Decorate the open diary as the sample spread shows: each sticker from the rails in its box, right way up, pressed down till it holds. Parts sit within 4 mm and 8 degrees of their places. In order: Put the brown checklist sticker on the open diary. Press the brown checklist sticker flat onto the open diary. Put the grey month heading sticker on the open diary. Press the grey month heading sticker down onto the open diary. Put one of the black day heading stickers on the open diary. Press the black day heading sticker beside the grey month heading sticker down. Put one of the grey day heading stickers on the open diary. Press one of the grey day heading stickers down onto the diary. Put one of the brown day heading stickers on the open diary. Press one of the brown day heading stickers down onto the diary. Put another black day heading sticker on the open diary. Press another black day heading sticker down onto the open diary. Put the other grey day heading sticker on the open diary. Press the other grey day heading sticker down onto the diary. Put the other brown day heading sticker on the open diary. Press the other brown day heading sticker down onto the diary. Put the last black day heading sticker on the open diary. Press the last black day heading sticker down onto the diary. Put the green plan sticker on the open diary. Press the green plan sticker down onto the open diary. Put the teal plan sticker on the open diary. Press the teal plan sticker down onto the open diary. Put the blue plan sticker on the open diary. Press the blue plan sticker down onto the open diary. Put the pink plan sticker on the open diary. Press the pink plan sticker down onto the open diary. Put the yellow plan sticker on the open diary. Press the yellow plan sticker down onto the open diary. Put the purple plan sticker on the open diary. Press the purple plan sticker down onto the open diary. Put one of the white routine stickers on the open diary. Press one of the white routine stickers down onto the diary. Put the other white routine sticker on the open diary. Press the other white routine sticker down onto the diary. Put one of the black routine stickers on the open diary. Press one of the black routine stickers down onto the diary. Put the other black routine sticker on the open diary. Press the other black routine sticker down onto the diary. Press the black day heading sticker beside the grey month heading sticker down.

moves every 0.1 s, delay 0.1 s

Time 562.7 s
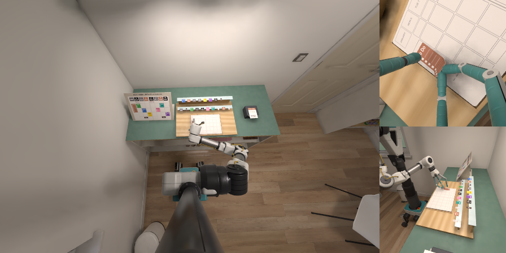C568 R511783368498592540503540408026t500453701i505502698m495502698e591727292

R499500504477500499500t500494499
R499501504478500499500t500495499
R499500504479500499500t500495499
R498499503483500499500t500494499
hold
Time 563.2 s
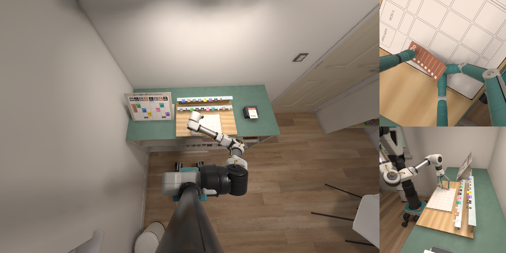C568 R511785367499600510503510401033t500443700i505502698m495502698e584723303

hold
hold
hold
hold
R502499503500495500500
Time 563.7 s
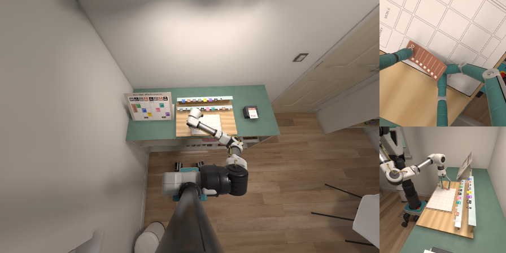C568 R511784367500600503503503400035t500439699i505502698m495502698e581722307

R504499507500490500500
R504499507500490500500
hold
hold
hold
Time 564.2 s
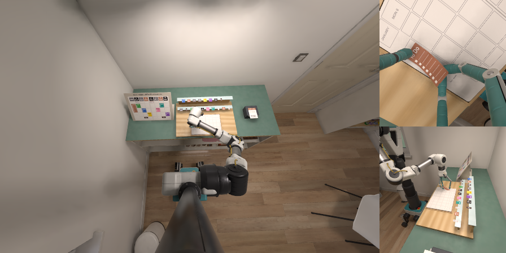C568 R512785369499600503513503401035t500439699i505502698m495502698e582720308

hold
R502498504500494500500
R504498507500489500500
R505498507500489500500
hold
hold
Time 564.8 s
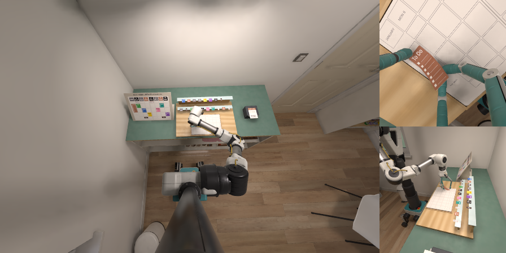C568 R513784371499600503521503402035t500439699i505502698m495502698e583719309

hold
hold
R500499504500495500500
R502500508500491500500
hold
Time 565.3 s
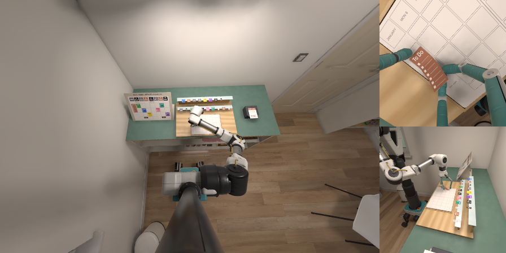C568 R514784371499600503524503403035t500439699i505502698m495502698e584718310

R501500504
hold
R499498499501499500500
hold
hold
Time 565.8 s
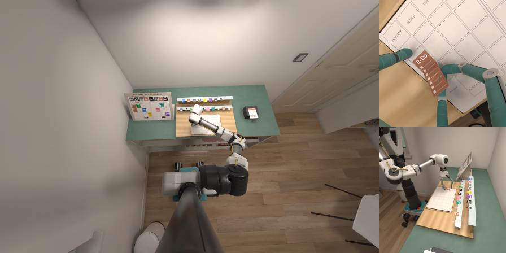C568 R514784374499600503531503405035t500439699i505502698m495502698e584717311

R499499499500500500500
R498499501500501500500
R496499505500503500500
R495499506500503500500
hold
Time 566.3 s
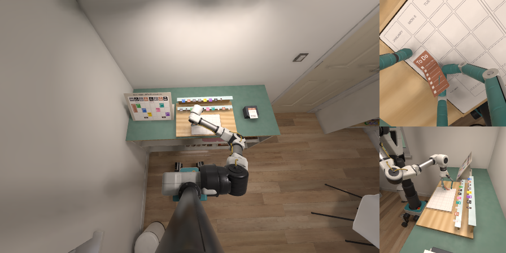C568 R514784374498600503531503405035t500439699i505502698m495502698e583717311

hold
R499498500
hold
hold
hold
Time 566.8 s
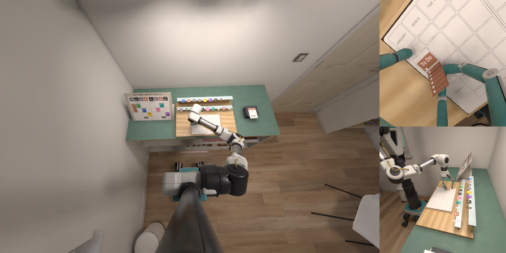C568 R513784375498600503529503404035t500439699i505502698m495502698e582717312

hold
Rt500509500
hold
Rt500509500
Rt500508500
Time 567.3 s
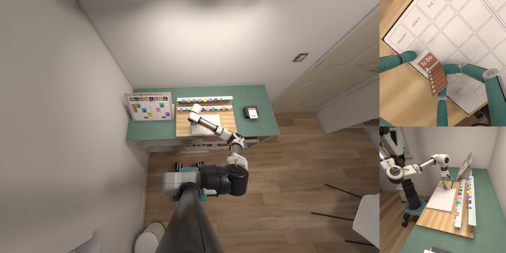C568 R513784375498600503529503404029t500448699i505502698m495502698e582717312

Rt500507500
Rt500506500
Rt500506500
Rt500505500
Rt500505500
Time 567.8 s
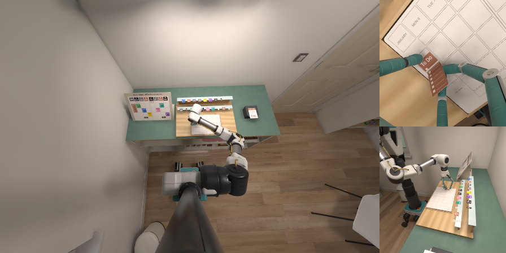C568 R513784375498600503529503404022t500459699i505502698m495502698e582717312

Rt500505500
Rt500505500
Rt500505500
Rt500505500
Rt500504500
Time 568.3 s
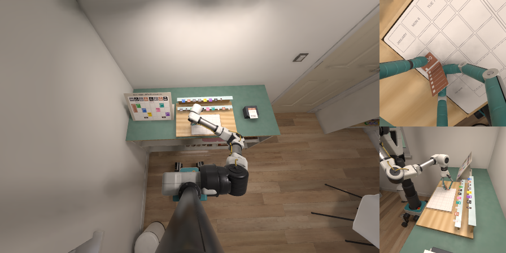C568 R513784375498600503529503404017t500466699i505502698m495502698e582717312

R498498496503503501500t500504500
R497498490508509502500t500505500
R496497486513512503500e513516474
R496498485514512503500t500505500
R496497487514510502500t500505500
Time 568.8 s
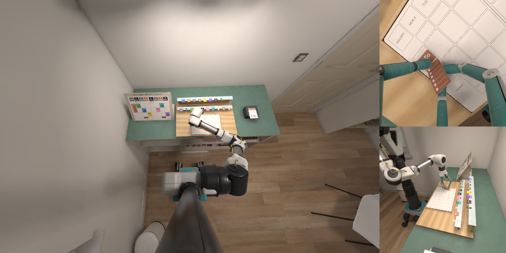C568 R512784373497599512520512403012t500474699i505502698m495502698e585719308

R496499488513509502500
R496499489512507502500
R496499490512507501500
R497499491512506501500
R497499492512506501500
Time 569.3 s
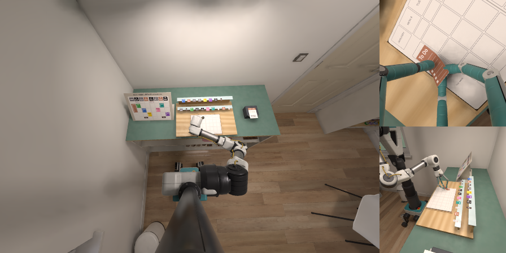C568 R511783371497595530508530405009t500478699i505502698m495502698e588724299

R498499492515505501500
R499500490518504501500
R499501489522502501500
R500501489524501501500
R499501491525500501500
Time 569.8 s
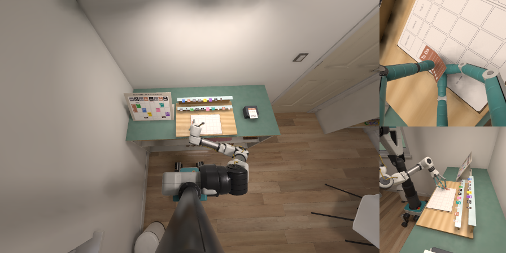C568 R511783369498586551502551414009t500478699i505502698m495502698e591728290

R499502492524500500500
R498502494519500500500
R498501496512499500500
hold
R499499499
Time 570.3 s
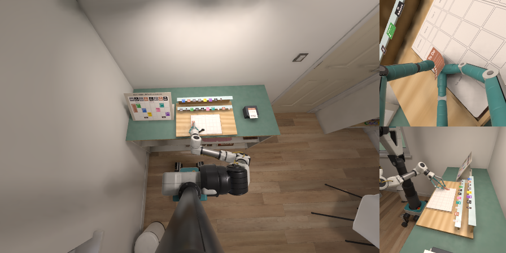C568 R511783368497569572502572431009t500478699i505502698m495502698e594731280

hold
hold
Rt500504500
hold
Rt500504500
Rt500505500
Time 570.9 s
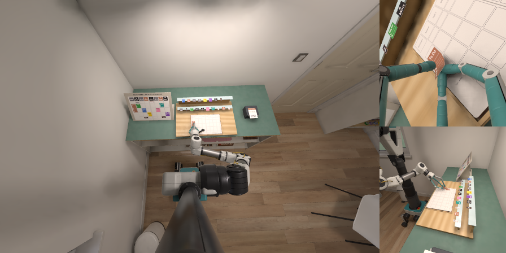C568 R511783368497568573502573432007t500481699i505502698m495502698e595731279

Rt500505500
Rt500505499
Rt500506499
Rt500506499
Rt500505499
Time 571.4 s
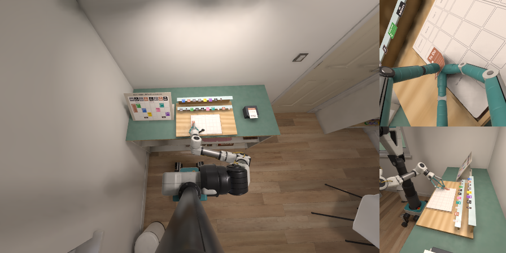C568 R511783368497569573502573432002t500489699i505502698m495502698e595731279

Rt500505499
Rt500505499
Rt500505499
hold
hold
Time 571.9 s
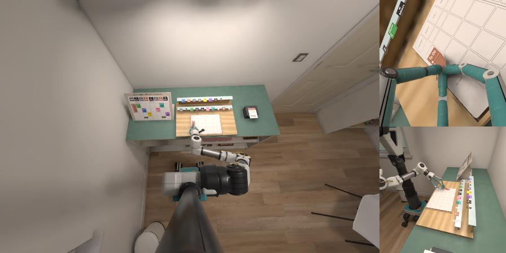C568 R511783368497569573502573432000t500493699i505504699m495503699e595731279

R499497501497501500500
R499495502494501500500
R499492505491500500500
R499491506489500499500
R499490506489500499500
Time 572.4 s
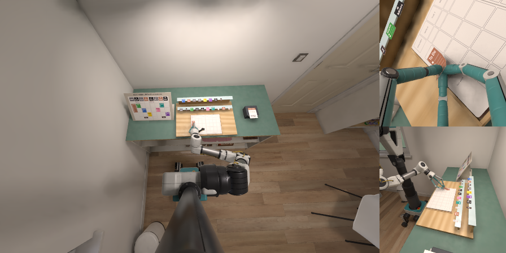C568 R511782369497572569502569428000t500493699i505504699m495503699e594731281

R499491506489500499500
R499492504491500500500m505496498
R499493503492500500500m503497499
Rm502498499
R499496500m503498499
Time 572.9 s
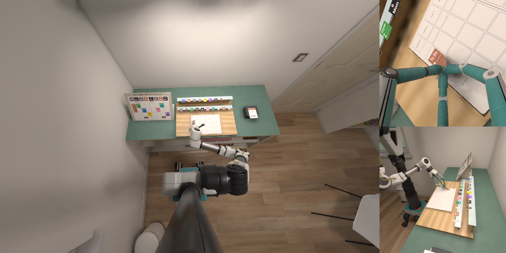C568 R511780370498581558502558419000t500493699i505504699m495503699e592729287

Rm505496498
Rm506495497
hold
Rm505496498
Rm506495497
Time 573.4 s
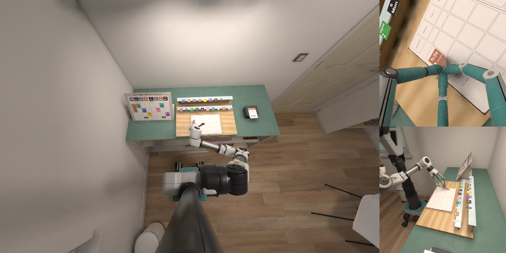C568 R511779370498583556502556417000t500493699i505503699m495503698e592728288

hold
hold
R499497500498500500500
R499494502495499500500
R499493504492499499500
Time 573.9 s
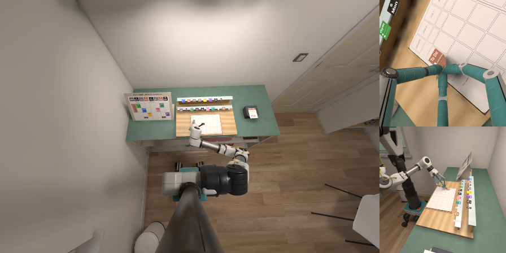C568 R511779370498583556502556417000t500493699i506503699m495503698e592728288

R498492505492499499500
R498494504493500499500
R499494502495500500500
hold
R499497499498500500500
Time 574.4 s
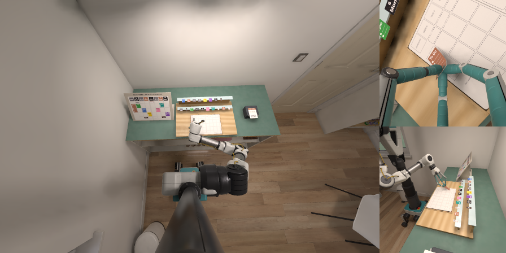C568 R511777372498588548503548412000t500493699i506503699m496503698e590727293

hold
hold
hold
hold
R500499499507500500500
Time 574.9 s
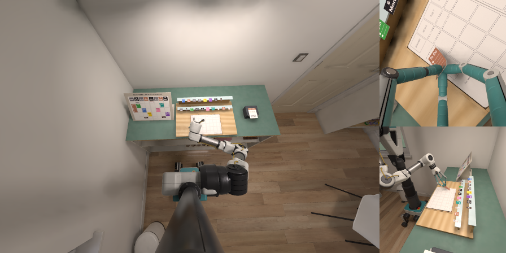C568 R511777372498589546503546411000t500493699i506503699m496503698e590726294

R500499499514500500500
R500500497520500501500
R500500497521500501500
R499501497520500501500
R499503498517500501500
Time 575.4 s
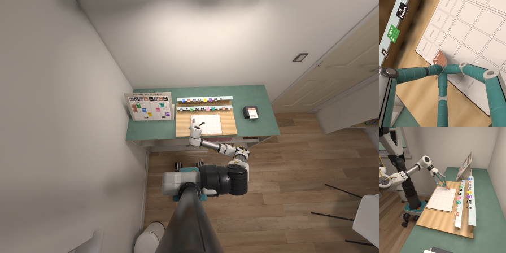C568 R511776373497579561502561421000t500493699i506503699m496503698e593728288

R498507495511500500500
R499509494506500500500
R499510493
R499510493
R499510494
